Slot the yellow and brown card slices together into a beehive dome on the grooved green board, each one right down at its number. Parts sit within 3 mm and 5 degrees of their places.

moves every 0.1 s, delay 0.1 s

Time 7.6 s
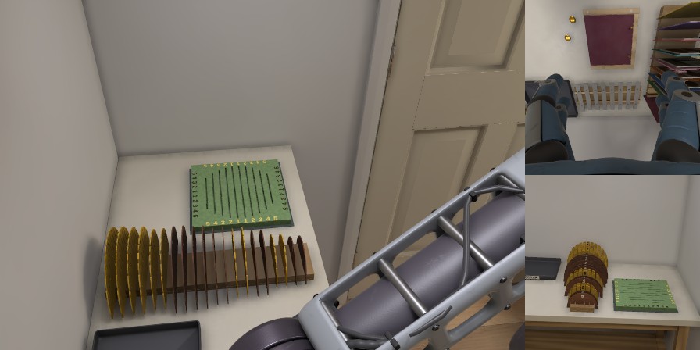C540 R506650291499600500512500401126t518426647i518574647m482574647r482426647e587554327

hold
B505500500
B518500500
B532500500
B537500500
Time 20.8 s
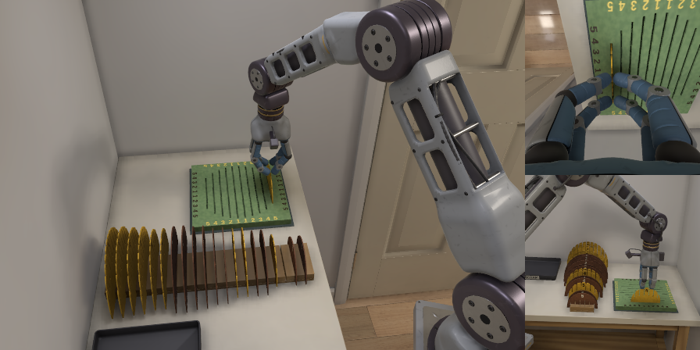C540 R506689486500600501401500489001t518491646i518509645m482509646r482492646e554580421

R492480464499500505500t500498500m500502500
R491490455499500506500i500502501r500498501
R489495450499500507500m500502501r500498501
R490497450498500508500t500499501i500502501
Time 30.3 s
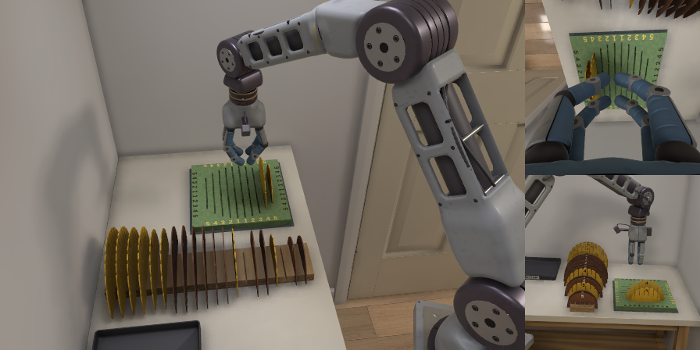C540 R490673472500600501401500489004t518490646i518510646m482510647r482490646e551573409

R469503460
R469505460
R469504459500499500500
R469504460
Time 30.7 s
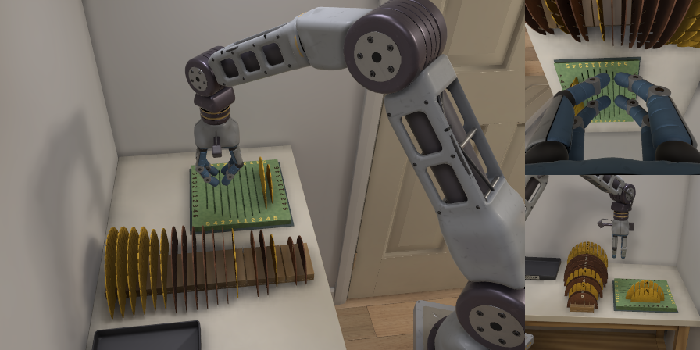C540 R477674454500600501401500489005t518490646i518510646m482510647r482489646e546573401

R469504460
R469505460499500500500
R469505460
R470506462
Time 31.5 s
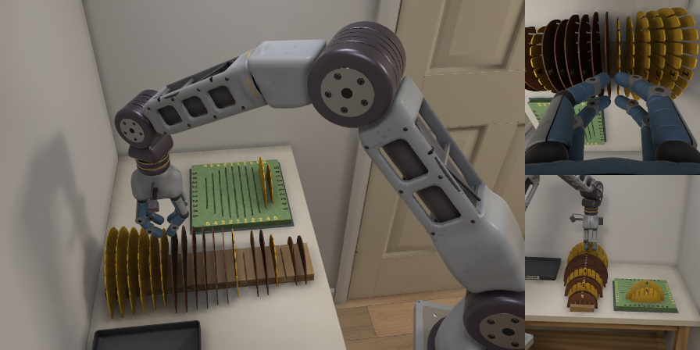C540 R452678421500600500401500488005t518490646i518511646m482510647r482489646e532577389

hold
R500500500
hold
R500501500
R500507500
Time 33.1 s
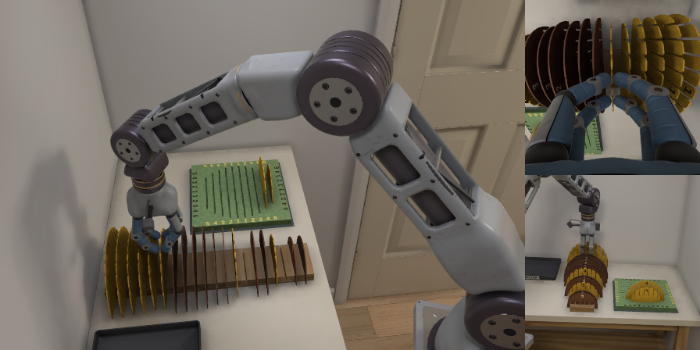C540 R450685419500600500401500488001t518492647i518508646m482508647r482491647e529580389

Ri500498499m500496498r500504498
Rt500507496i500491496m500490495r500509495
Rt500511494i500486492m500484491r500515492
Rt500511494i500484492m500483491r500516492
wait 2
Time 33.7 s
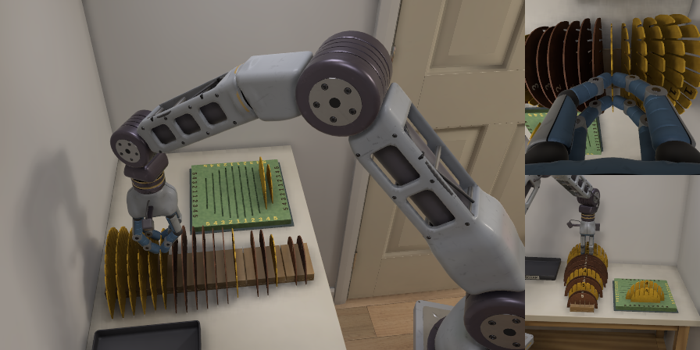C540 R450686419500600500401500488000t518494646i518506646m482506646r482493646e529580389

R500497500i500486493
R500487500
R500478500
R500483500
R500494500
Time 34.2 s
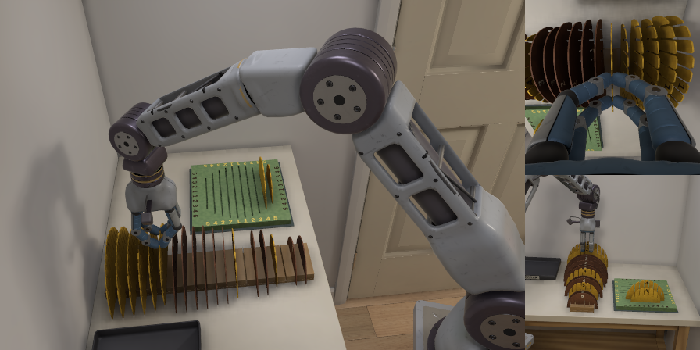C540 R450681419500600500401500488000t518494646i518506646m482506646r482493646e530578388

hold
hold
R499489506
R498476514
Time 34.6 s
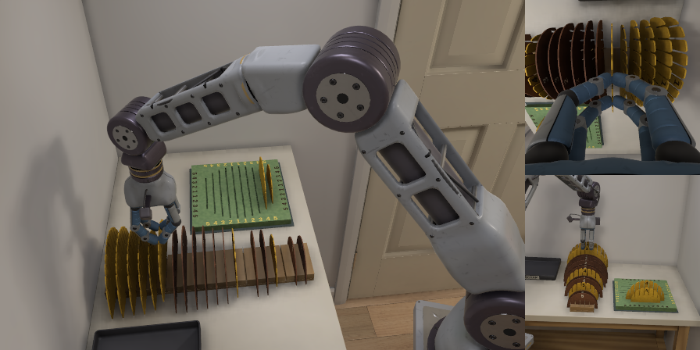C540 R450679419500600500401500488000t518494646i518506646m482506646r482493646e531578388

R498465523
R497460529499500500500
R500459534
R504464537499500500500
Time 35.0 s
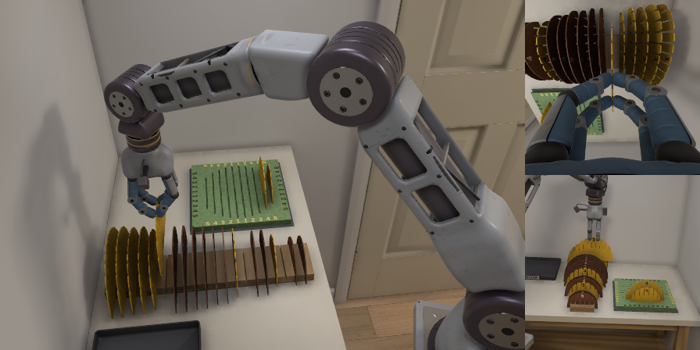C540 R449665428500600499401500488000t518494646i518506646m482506646r482493646e533578391

R513475540
R522488542499499499500
R530500542
R533510540499500500500
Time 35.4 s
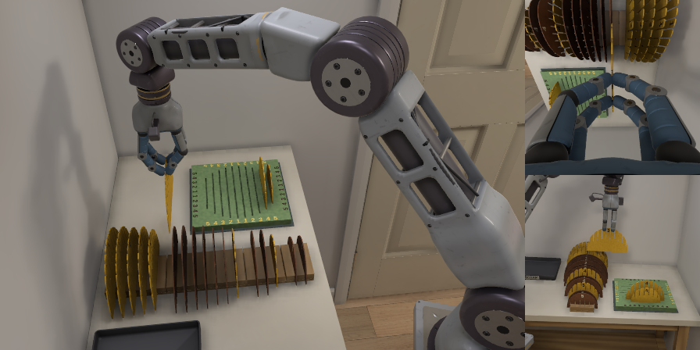C540 R455654444500600498401500488000t518494646i518506646m482506646r482493646e535579398

R536516538499500500500
R537519536499500500500
R537520535499500500500
R537521534499500499500
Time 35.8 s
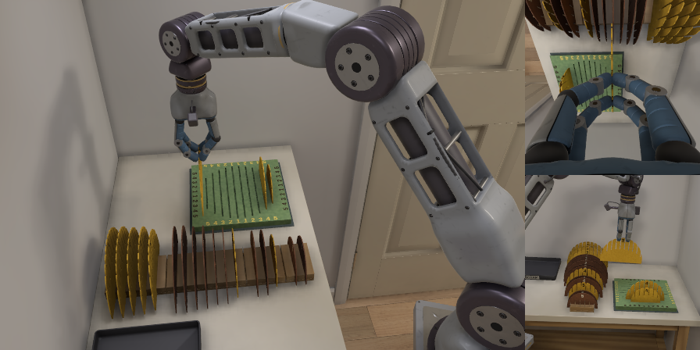C540 R470660461500600496401500488000t518494646i518506646m482506646r482493646e542578406

R537522534499500499500
R536522534499500500500
R535522533
R533522530
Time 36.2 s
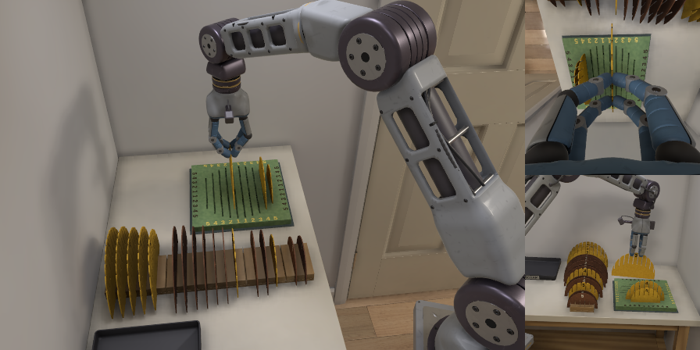C540 R486669476500600494401500488000t518494646i518506646m482506646r482493646e547579414

R526520524
R517518516
R508510508
hold
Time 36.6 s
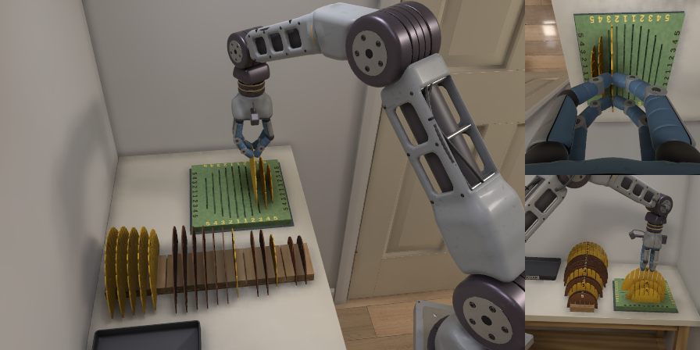C540 R497678487500600494401500488000t518494646i518506646m482506646r482493646e551582421

R500500500
hold
hold
R500502500
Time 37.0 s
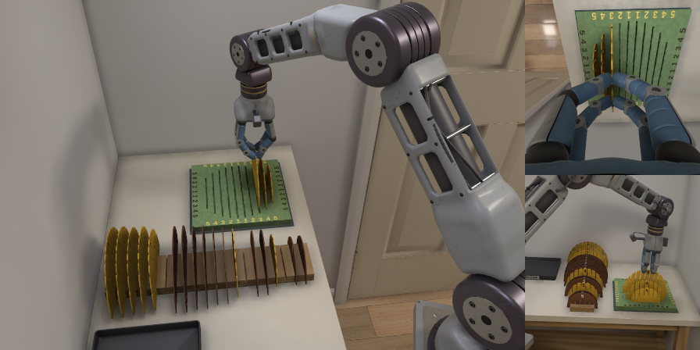C540 R497679487501600494401500488000t518494646i518506646m482506646r482493646e551582421

R500506500
R500509500
R500509501499499500500
R500507503
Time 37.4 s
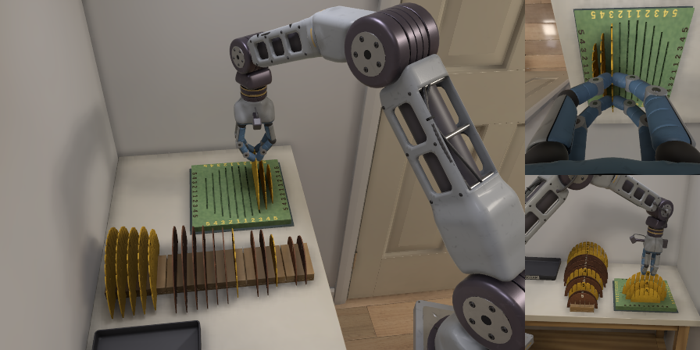C540 R497681487501600494401500488000t518494646i518506646m482506646r482493646e550583422

R500506504500500500500
R500507501502500500500
R500508497504500500500
R500506494505500501500
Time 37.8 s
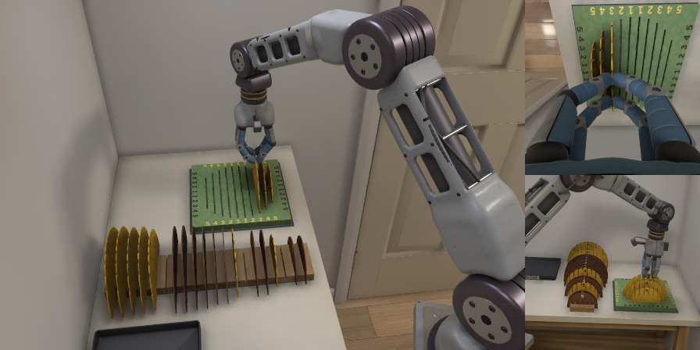C540 R497684488501600494401500487000t518494646i518506646m482506646r482493646e550584423

R500505494504500501500
hold
R500502498
hold
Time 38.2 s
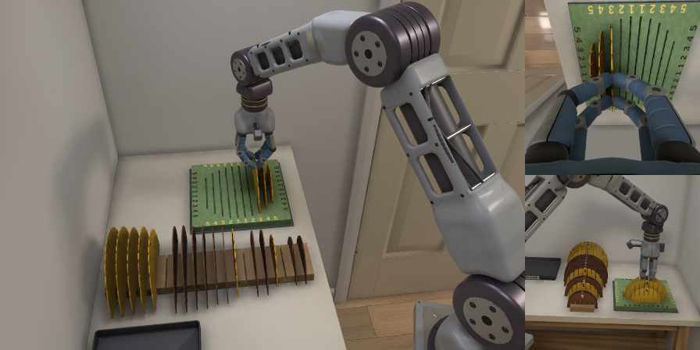C540 R497686486500600500401500487000t518494646i518506646m482506646r482493646e550581420

hold
R500501500t500508497i500489495m500488495r500512495
Rt500503499i500496499m500496499r500504499
R500500500t500499500i500501500m500501500r500499500
hold
Rt500499499m500501499
Ri500501500r500499500
Rt500499500m500501500r500499500
Rt500499500i500501500m500501500r500499500
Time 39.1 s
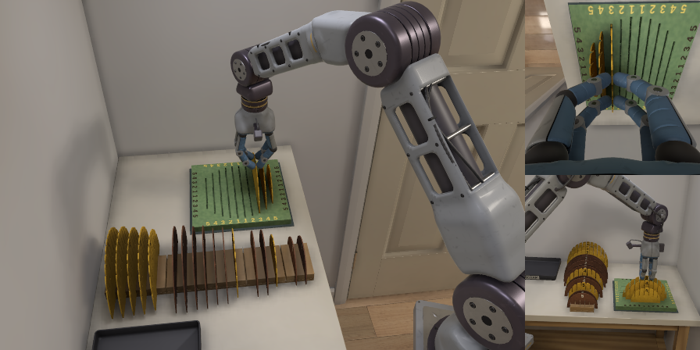C540 R497686486500600499401500487002t518491646i518509646m482508646r482491647e550581420

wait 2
R500498500t500499500m500502500r500499500
R499488499i500501500
R497476497
R491471489
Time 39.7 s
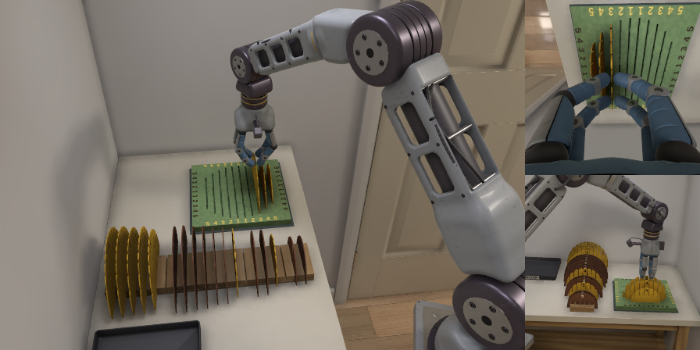C540 R497682486500600500401500487003t518490646i518510646m482510646r482490647e551581420

R483473480
R475483470500501501500
R470493464500501502500
R467500460500500503500
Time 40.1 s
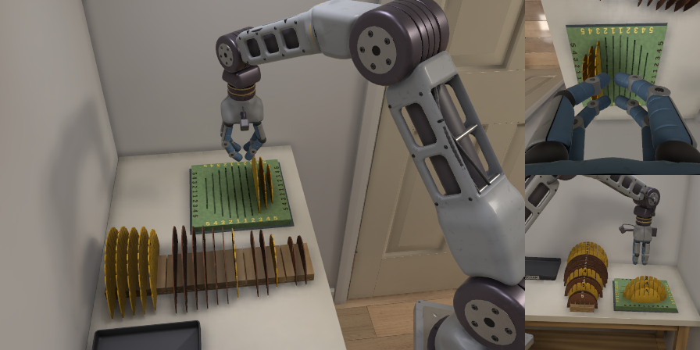C540 R489673476499600500401499488004t518490646i518510646m482511646r482490647e550576413

R467501460500500503500
R467501460499500503500
R466502460499500503500
R467502460499500503500
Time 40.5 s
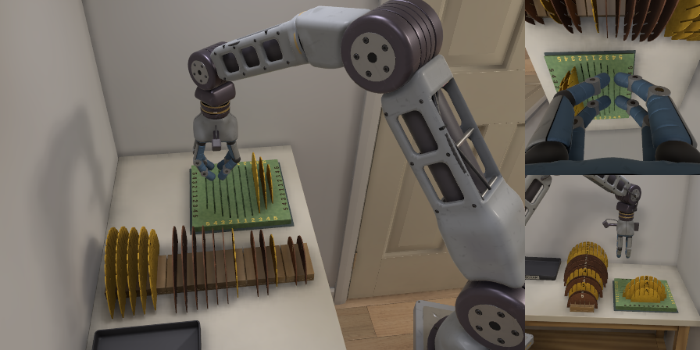C540 R474673459494600499401494488004t518490646i518510646m482511646r482490647e546574405

R467502460499500504500
R467502460499500504500
R467502460500500503500
R466502461500500503500
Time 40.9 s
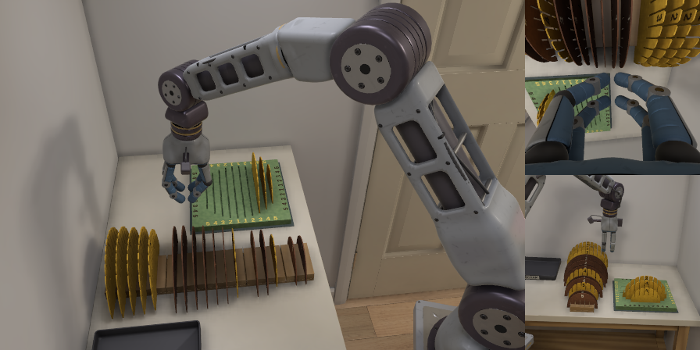C540 R460674441490599499401490488004t518490646i518510646m482511646r482490647e541574398

R467501460499500503500
R468502462499500503500
R470503465
R477507473
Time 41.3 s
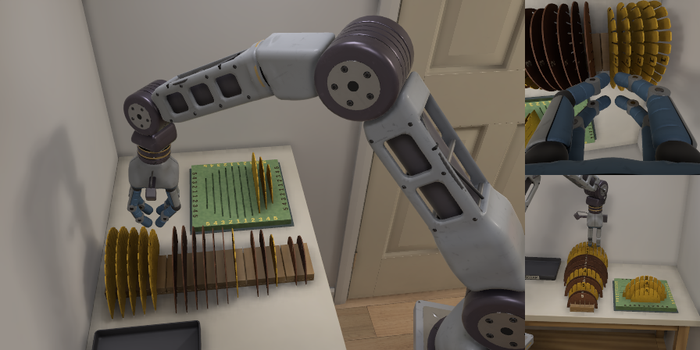C540 R446675424486599498402486488004t518490646i518510646m482511646r482490647e535576391

R485510481
R493508491
R498503497
hold
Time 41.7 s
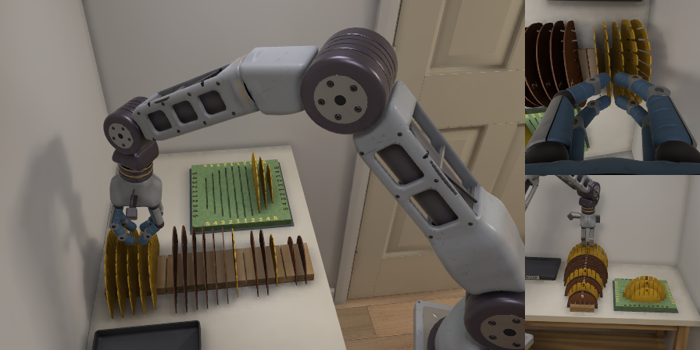C540 R440678417486599498402486488004t518490646i518510646m482511646r482490647e530579388

hold
R500507501
R500514500500501500500
R500516500
R500512500
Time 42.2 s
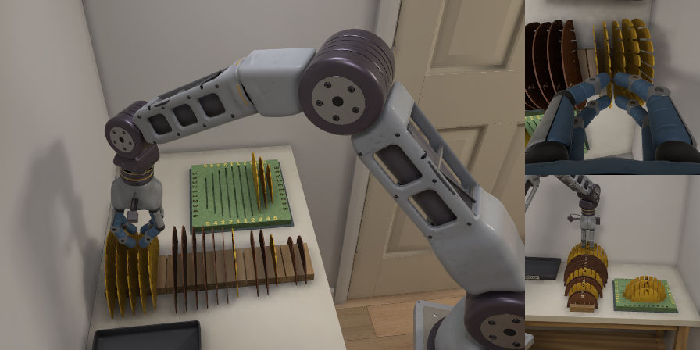C540 R440681417486599498402486489004t518490646i518510646m482511646r482490647e529580388

R500507500
hold
Ri500501501m500501501
Rr500499500
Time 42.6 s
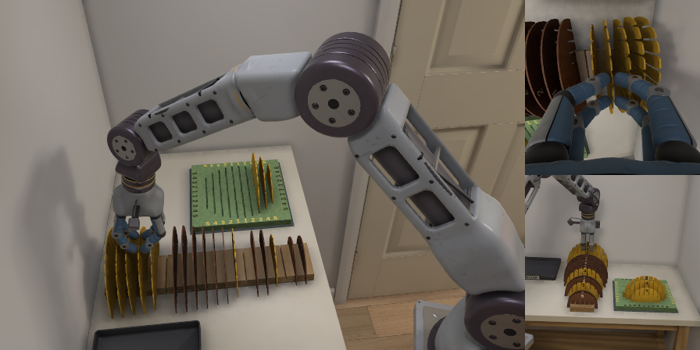C540 R440684417486599498402485489004t518490646i518510646m482510646r482490646e528580388

Ri500500501m500500501r500501500
Rt500504500i500496500m500496500r500505500
Ri500495500m500495500
Ri500495500m500495500r500505500
Rt500501500i500497499m500497499r500503499
Rt500505497i500491495m500491495r500509495
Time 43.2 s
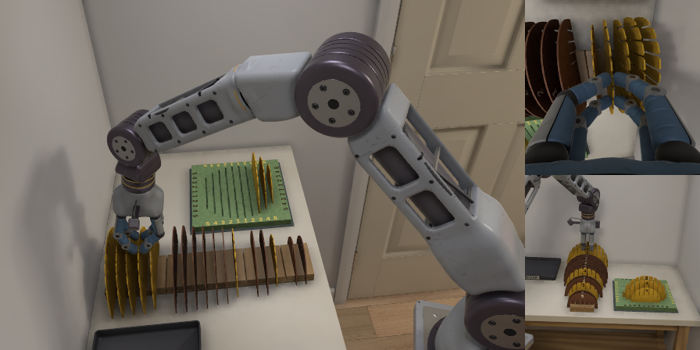C540 R440684417486599498402485489000t518492647i518508647m482508647r482492647e528580388

R500500500500500499500t500509495i500485492m500486492r500515492
R498498500501500492500t500510494i500484491m500484491r500517491
R497494500502500486500t500510495i500485492m500485492r500516492
R498487500502500489500m500485493
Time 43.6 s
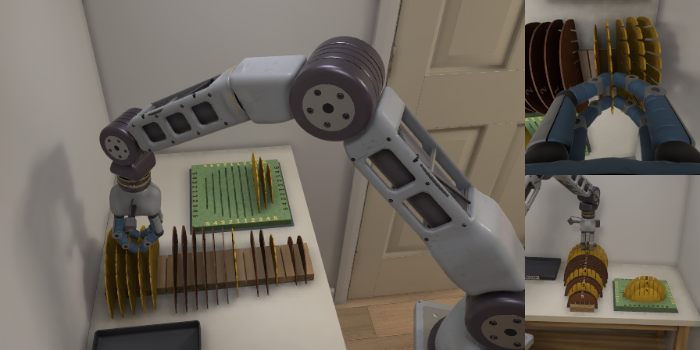C540 R440684417493600499401493489000t518493645i518506646m482506646r482493646e526582388

R499480501i500486493
R500485500
R500495500
hold
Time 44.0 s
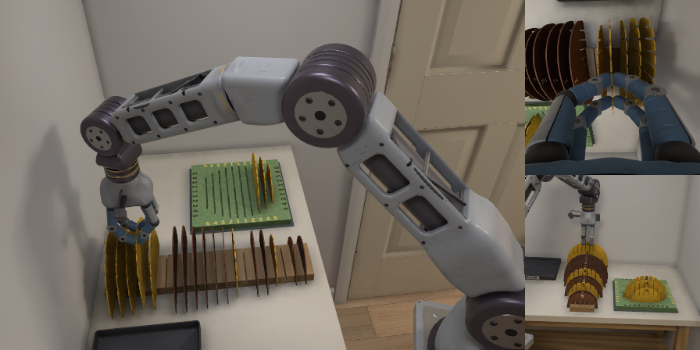C540 R440678417500600500401500489000t518493645i518506646m482506646r482493646e524584388

hold
R499492509
R497482520
R496475531499500500500
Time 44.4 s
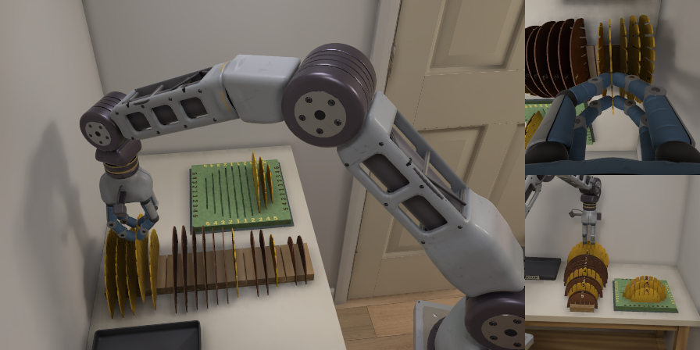C540 R440675420500600500401500489000t518493645i518506646m482506646r482493646e524584388

R495472538
R495470543499500500500
R496471544
R499473546499500500500
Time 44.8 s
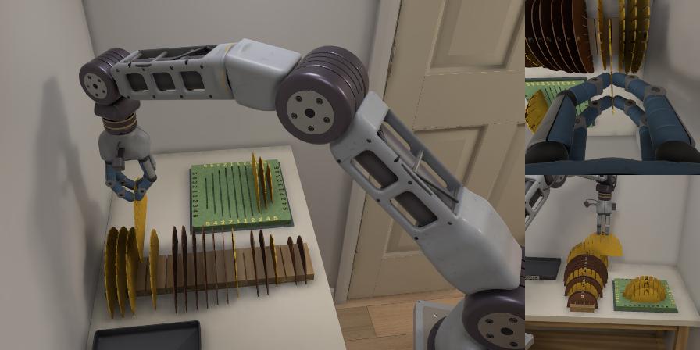C540 R438663436500600499401500489000t518493645i518506646m482506646r482493646e523589396

R503475547
R512482546499500500500
R520489544
R529498541499500499500
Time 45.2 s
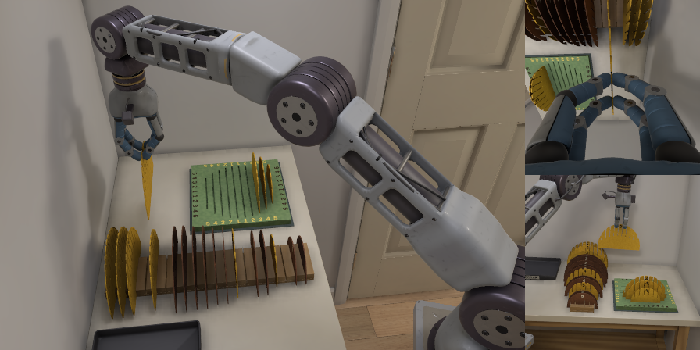C540 R441654456500600497401500488000t518493645i518506646m482506646r482493646e521598407

R536507535
R541514529499501500500
R544517523
R545521521499500500500
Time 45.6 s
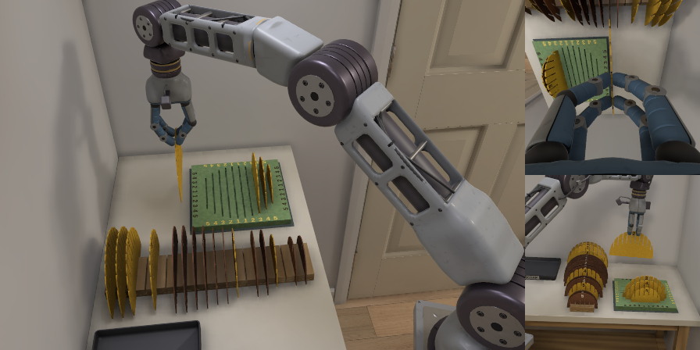C540 R457657471500600496401500489000t518493645i518506646m482506646r482493646e529594414

R545521520
R544522520499500499500
R544522518
R542523518499500500500
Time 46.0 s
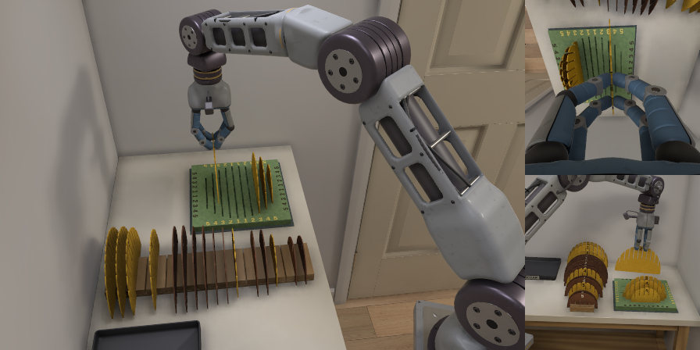C540 R476667479501600494401500489000t518493645i518506646m482506646r482493646e540586417

R539522517
R530521514
R520517509
R510510504
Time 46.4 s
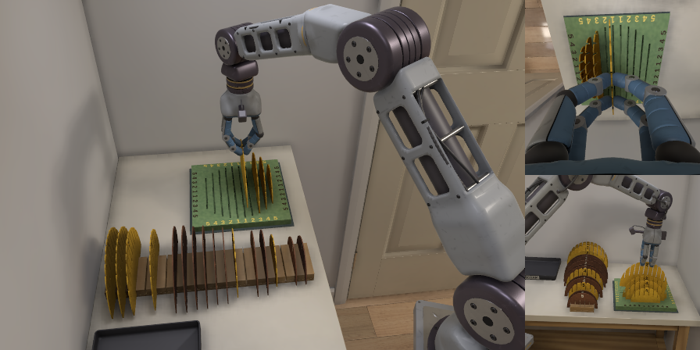C540 R491676486500600494401499489000t518493645i518506646m482506646r482493646e547584421

hold
R500500500
hold
R500501500
R500503500
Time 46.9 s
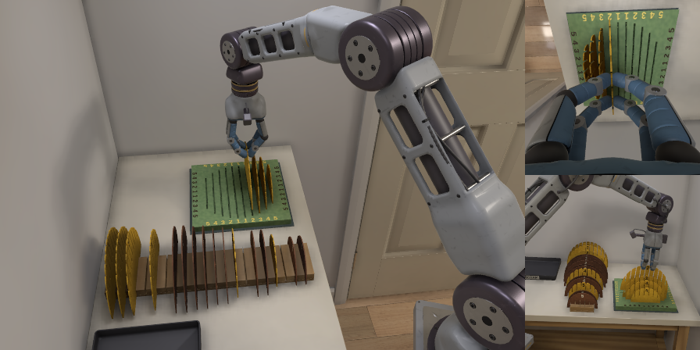C540 R492678487500600494401500489000t518493645i518506646m482506646r482493646e548584422

R501506501
R501508501
R500509501
R499508502
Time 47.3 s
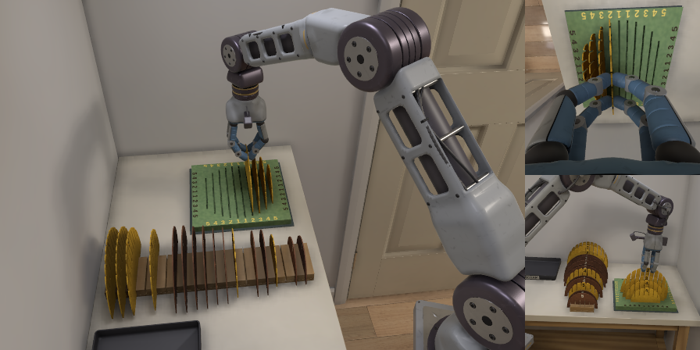C540 R493681487500600494401500489000t518493645i518506646m482506646r482493646e548584422

R499507503
R500507501502501500500
R501507497504501500500
R502506494505500501500
